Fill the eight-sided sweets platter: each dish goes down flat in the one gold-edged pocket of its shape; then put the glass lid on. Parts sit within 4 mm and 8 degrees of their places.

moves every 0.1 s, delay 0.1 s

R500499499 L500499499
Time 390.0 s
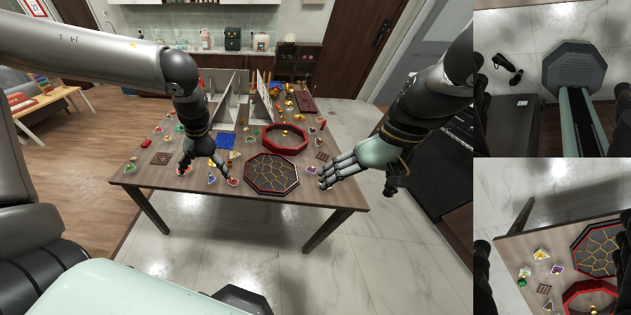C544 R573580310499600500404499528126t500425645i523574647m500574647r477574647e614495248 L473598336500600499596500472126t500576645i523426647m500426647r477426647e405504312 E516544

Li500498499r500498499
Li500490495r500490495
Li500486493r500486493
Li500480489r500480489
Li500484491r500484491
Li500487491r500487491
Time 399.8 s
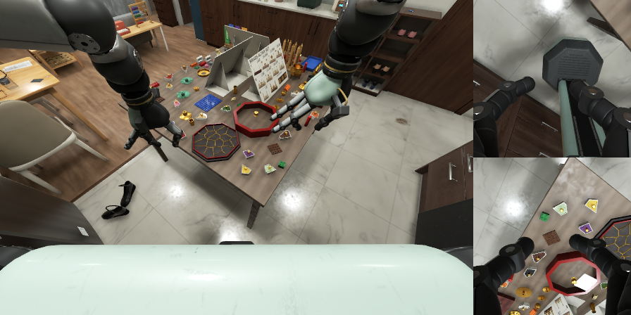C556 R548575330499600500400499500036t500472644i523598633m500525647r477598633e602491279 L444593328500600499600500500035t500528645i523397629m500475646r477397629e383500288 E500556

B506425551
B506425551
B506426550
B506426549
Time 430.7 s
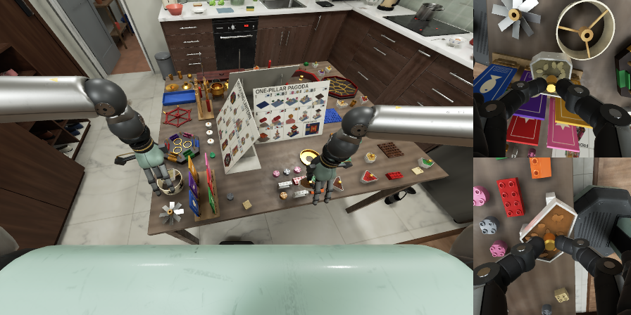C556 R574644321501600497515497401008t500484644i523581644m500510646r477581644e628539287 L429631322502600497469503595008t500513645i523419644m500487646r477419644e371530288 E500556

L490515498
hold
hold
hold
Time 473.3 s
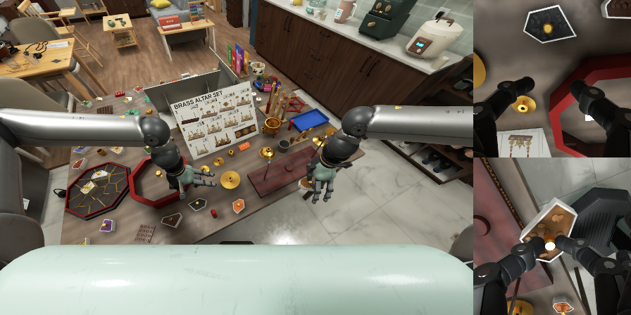C556 R574645321501600497515497401008t500484644i523577645m500510647r477577645e628539286 L454650315503600501403503477036t500528645i523397629m500474646r477398629e382551302 E500556

L562503486500507500500e561500537
L563502485500507500500e565505531
L562503485500506500500e567505524
L561506486500506499500e569497518
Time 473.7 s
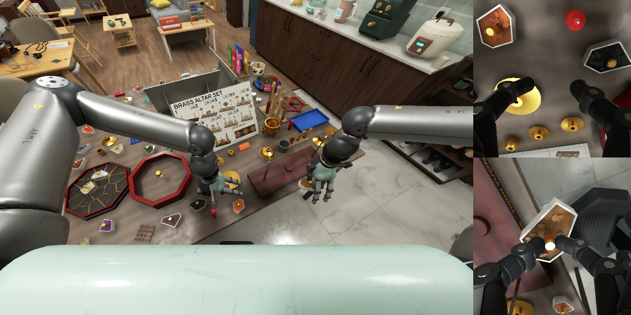C556 R574644321501600497515497401008t500484644i523577645m500510647r477577645e628539286 L481651309502600501401502487036t500528645i523397629m500474646r477398629e409550319 E500556

Re500502501 L556511486500506499500e564501511
L537519490500504500500
L516524495500502499500
L501518499
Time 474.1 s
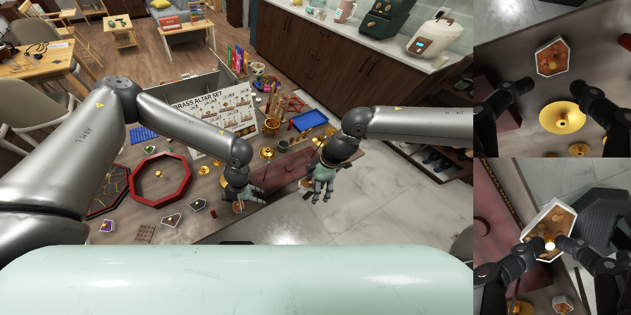C556 R574645321500600497515497401008t500484644i523577645m500510647r477577645e627540286 L500658304502600500400502494036t500528645i523397629m500474646r477398629e435553324 E500556

L497506500
hold
hold
hold
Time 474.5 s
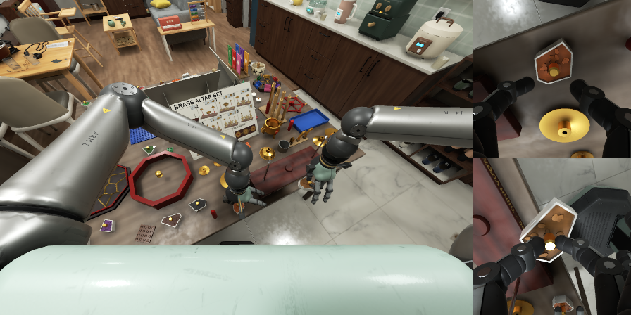C556 R574645320501600497515497401008t500484644i523577645m500510647r477577645e628540286 L501661304503600500400503494036t500528645i523397629m500474646r477398629e436556324 E500556

hold
L498500499
L497500500
hold
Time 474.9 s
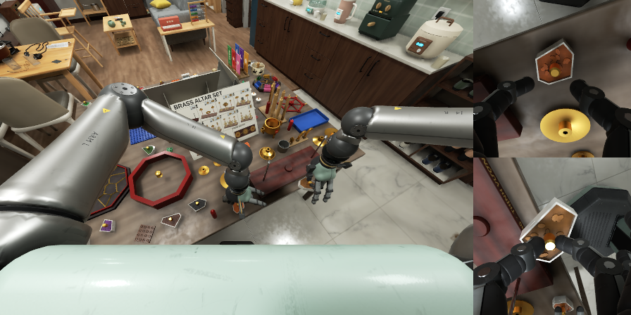C556 R574645321501600497515497401008t500484644i523577645m500510647r477577645e628540286 L501662304503600500400503495036t500528645i523397629m500474646r477398629e436556324 E500556

L499499499
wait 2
L499507499500500501500t500497500m500503500
L499515498t500496500m500504500
L499517498m500504500
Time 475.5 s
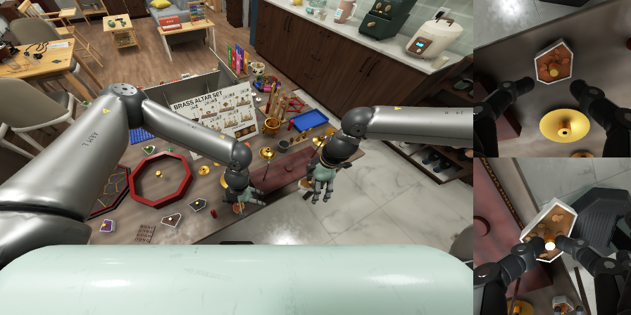C556 R574645321501600497515497401008t500484644i523577645m500510647r477577645e628540286 L500663304503600500400503495036t500528645i523397629m500474646r477398629e436557324 E500556

L499514499t500496500m500504500
L499510499t500496500m500504500
L499506499t500496500m500504500
Lt500496500m500504500
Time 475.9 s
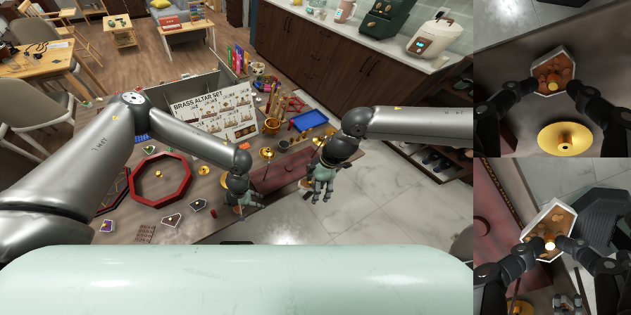C556 R574645321501600497515497401008t500484644i523577645m500510647r477577645e628540286 L500669304502600500400502495026t500523644i523397629m500479646r477398629e437562323 E500556

Lt500496500m500504500
Lt500496500m500504500
Lt500496500m500504500
Lt500496500m500504500
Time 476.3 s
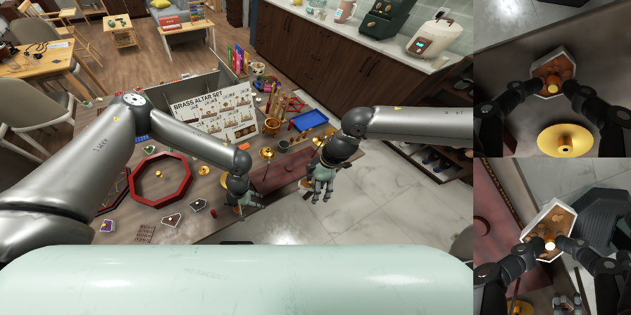C556 R574645321501600497515497401008t500484644i523577645m500510647r477577645e628540286 L500670304502600500400502495018t500519644i523397629m500484646r477398629e437562323 E500556

Lt500496500m500504500
Lt500496500m500504500
L499497499t500499500m500502499
L499486499t500496498i500502501m500509496r500502501
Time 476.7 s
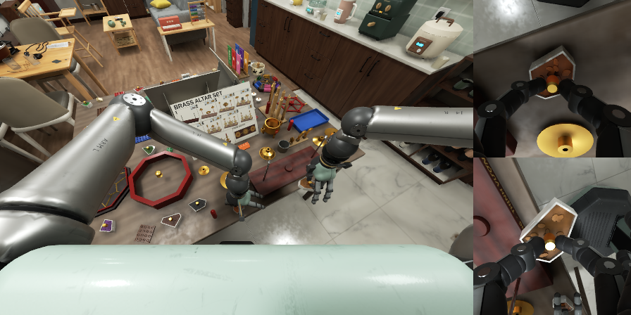C556 R574645321501600497515497401008t500484644i523577645m500510647r477577645e628540286 L500670304502600500400502495011t500515645i523397629m500487647r477398629e437562323 E500556

L499471499t500491496i500505504m500515493r500505504e497478503
L497453500t500490495i500506505m500517492r500506505e494466503
Re499502501 L492442500500498500500t500489496i500506505r500506505e487460501
Re498497502 L472449502500493500500i500506505m500516493r500506505e469459497
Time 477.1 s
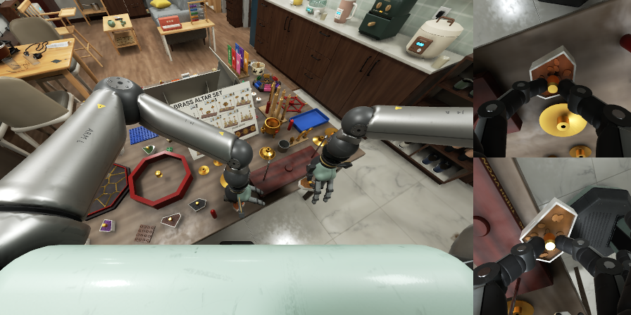C556 R574645321501600497515497401008t500484644i523577645m500510647r477577645e628540286 L500654304503600500400503494009t500515644i523402633m500488646r477402633e436553324 E500556

L451463505500488500500i500506505r500506505e451459491
L439479507500485500500i500507505r500507505e439473485
L434490509500484500500e433488478
L434497508499484500500e432497472
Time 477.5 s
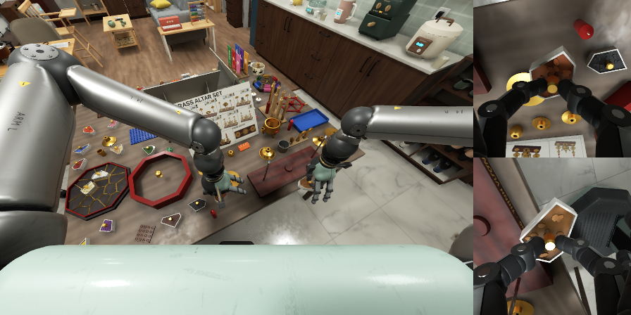C556 R574645321501600497515497401008t500484644i523577645m500510647r477577645e628539287 L479641307503600501403503476009t500514644i523409639m500488646r477409639e416537320 E500556

L434498508499484501500i500504502r500504502e433499466
L433499508500483501500e435501459
L433500507500483500500i500504502r500504502e439503452
L434499508500484500500i500505502r500505502
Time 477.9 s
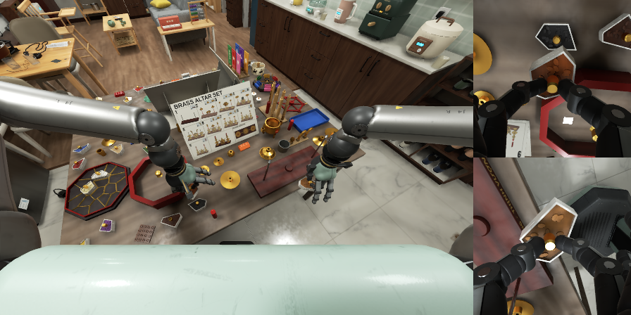C556 R574644321501600497515497401008t500484644i523577645m500510647r477577645e628539286 L451640311502600501412502453009t500514644i523414641m500488646r477414641e387536305 E500556

L433499508500484501500
L434499508500484501500i500505502r500505502
L434499508500483500500i500504502r500504502
L434499508500483500500
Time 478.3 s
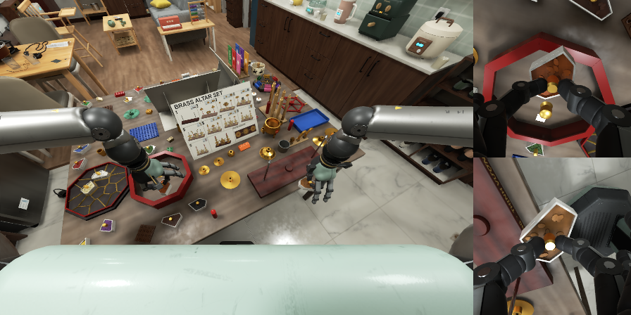C556 R574645321501600497515497401008t500484644i523577645m500510647r477577645e628539286 L422640315502600501426502433009t500514644i523420644m500488646r477420644e365540282 E500556

L434501508500484501500
L434503508500484501500
L436505508501483501500
L435506508501483501500
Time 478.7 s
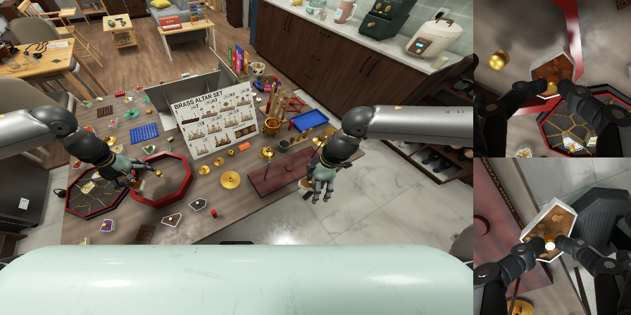C556 R574645321501600497515497401008t500484644i523577645m500510647r477577645e629539287 L394642319502600501445502417009t500514644i523422645m500488646r477422645e356545262 E500556

L435506508500484501500
L435506508500484500500
L436507509500484500500
L441515507500485501500e502500508
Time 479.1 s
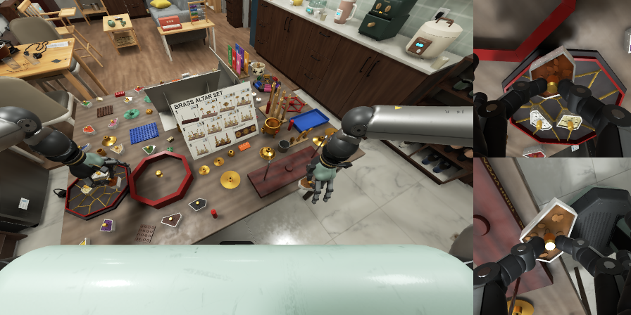C556 R574645321501600497515497401008t500484644i523577645m500510647r477577645e629539287 L365645323502600502467502406009t500514644i523422645m500488646r477422645e354548254 E500556

L451523507501487501500e503500514
L471529504501492501500
L491529501
L501518500
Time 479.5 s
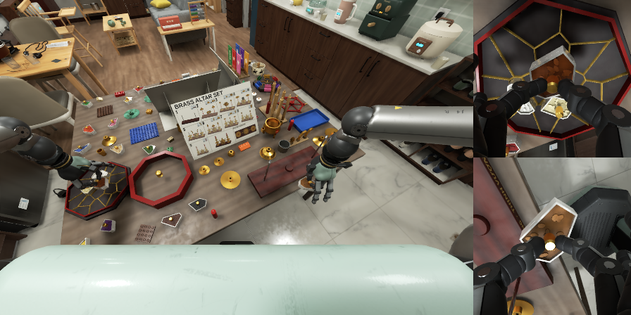C556 R575645321501600497515497401008t500484644i523577645m500510647r477577645e629539286 L347656326501600502482502402009t500514644i523422645m500488646r477422645e356549258 E500556

hold
L502498499
hold
hold
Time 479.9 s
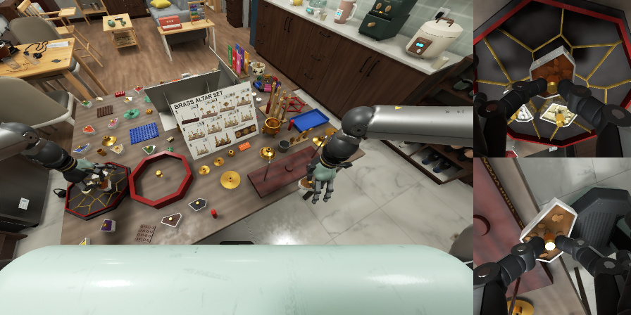C556 R574645321501600497515497401008t500484644i523577645m500510647r477577645e629539287 L347659326501600502482502402009t500514644i523422645m500488646r477422645e356550260 E500556

hold
L502499500
hold
L502498499
hold
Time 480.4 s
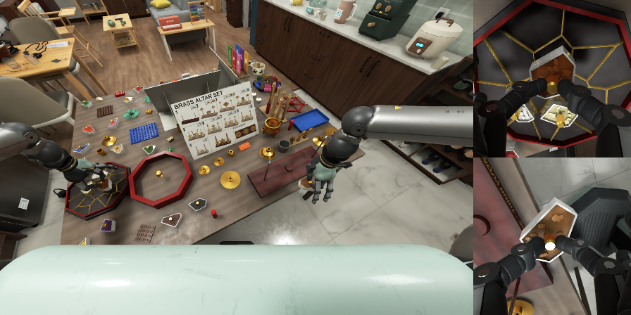C556 R575645321501600497515497401008t500484644i523577645m500510647r477577645e629539286 L348659326501600502482502402009t500514644i523422645m500488646r477422645e356550260 E500556

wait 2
L502501499499499501500
L502505499499498502500
L502509499
L501511499
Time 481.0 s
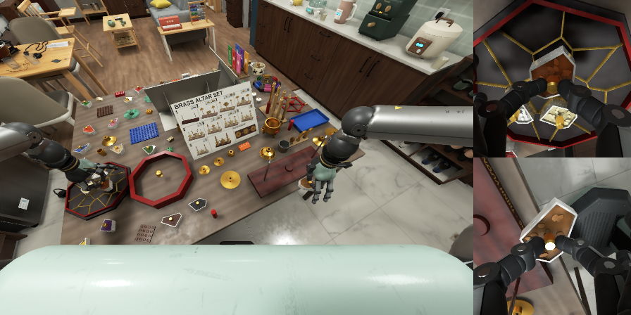C556 R575645321501600497515497401008t500484644i523577645m500510647r477577645e629539287 L348660326499600501484501401009t500514644i523422645m500488646r477422645e356550261 E500556

L501511499
L501510499
L501506500
L500503499
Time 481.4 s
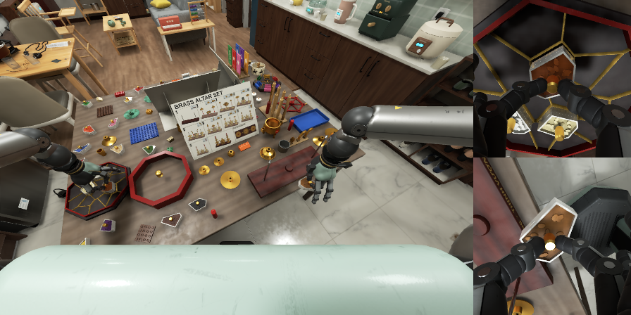C556 R575645321501600497515497401008t500484644i523577645m500510647r477577645e629539287 L348666326499600501484501401009t500514644i523422645m500488646r477422645e357551263 E500556

hold
L501499499
hold
hold
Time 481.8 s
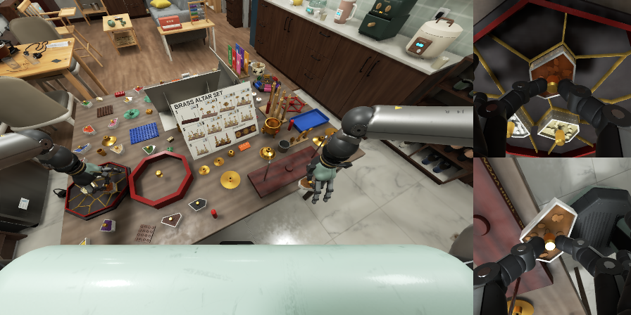C556 R575645321501600497515497401008t500484644i523577645m500510647r477577645e629539286 L348667326499600501484501401009t500514644i523422645m500488646r477422645e357552264 E500556

L501499499t500492497m500512496
L501500499t500497499m500504499
Lt500501500m500499500
hold
Lt500501500
L500498499t500501500m500499500
L500489499t500503500m500497500
L503478499t500508500i500492496m500492500r500492496
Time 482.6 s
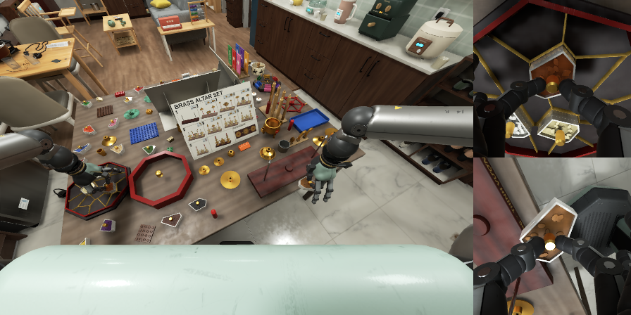C556 R575645321501600497515497401008t500484644i523577645m500510647r477577645e629539286 L348666326499600501484501401013t500516645i523422645m500486646r477422645e357552264 E500556

L513467498t500511500i500485491m500489500r500485491
L525463496i500484490r500484490
L542473494i500485490r500485490
L556487493i500488492r500488492
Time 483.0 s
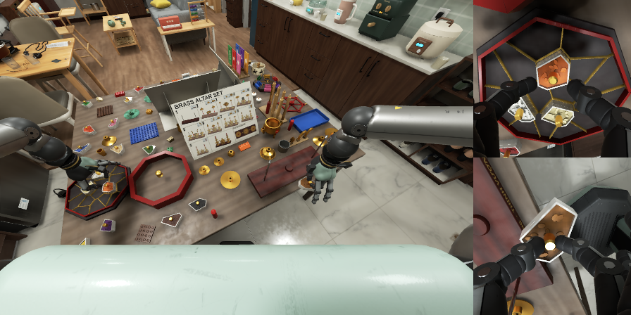C556 R575644321501600497515497401008t500484644i523577645m500510647r477577645e629539287 L356653325499600502484502401032t500526645i523409637m500476646r477409637e355550258 E500556

L562495494i500492494r500492494
L562497494500500499500i500495496m500499500r500495496
L562497494e504496518
L560496493e506495522
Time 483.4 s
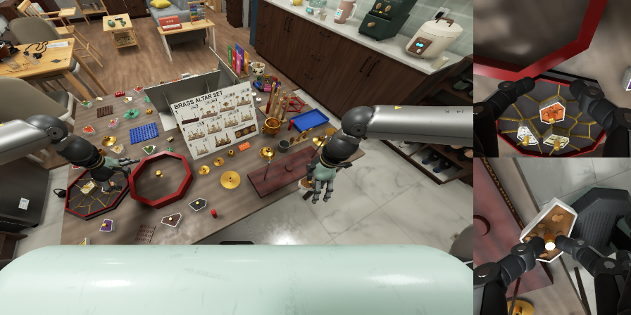C556 R574645321501600497515497401008t500484644i523577645m500510647r477577645e628539287 L382651323499600502484502401036t500527645i523398630m500474646r477398630e355549259 E500556

L549496494500500499500e507496521
L535498495e505498517
L518498498e503498510
L505499498500500499500
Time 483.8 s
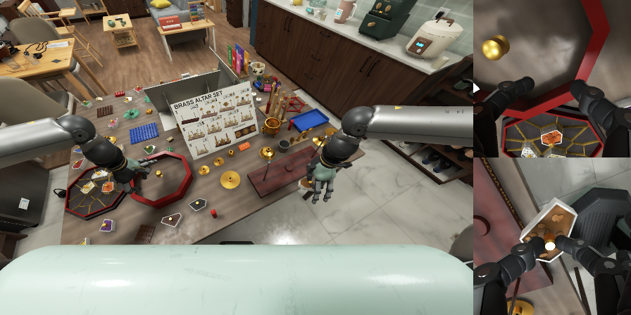C556 R574645321501600497515497401008t500484644i523577645m500510647r477577645e628539287 L400650321500600502484502401036t500528645i523397629m500474646r477397629e358548267 E500556

L500500499
hold
hold
hold
hold
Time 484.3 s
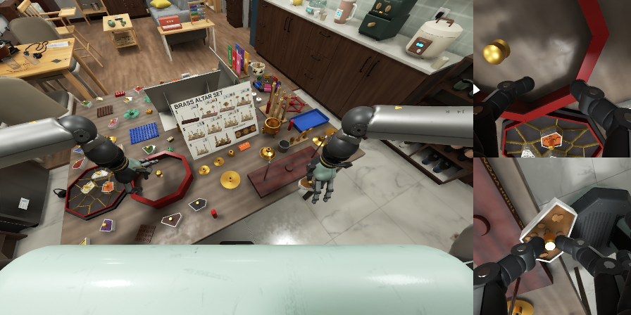C556 R574645321501600497515497401008t500484644i523577645m500510647r477577645e628539287 L401650321500600502484502401036t500528645i523397629m500474646r477397629e358548268 E500556

hold
hold
L511500495500507500500
L525501492500515500500
L541501489500523500500
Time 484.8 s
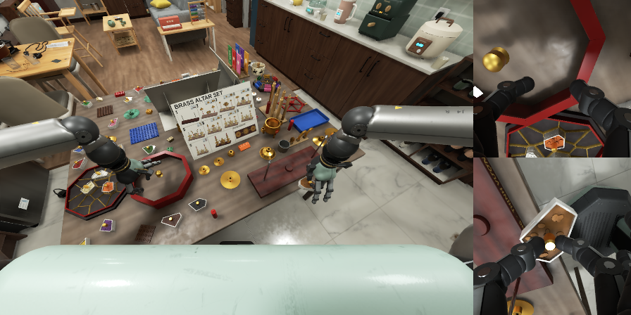C556 R575644321501600497515497401008t500484644i523577645m500510647r477577645e629539287 L404650320501600502477502403036t500528645i523397629m500474646r477397629e359548268 E500556

L553502486500529500500
L558502484500533500500e522497541
L558502484500534500500e528497546
L558502484500534500500e534500548
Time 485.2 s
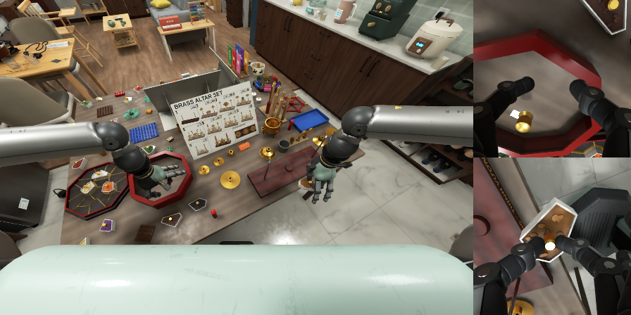C556 R574644321501600497515497401008t500484644i523577645m500510647r477577645e628539287 L427651314501600502437502422036t500528645i523397629m500474646r477397629e365547282 E500556

L558504483500533500500e540504549
L554510484500531500500e543509546
L547516487500527499500e542512538
Re499500501 L528523492500516499500
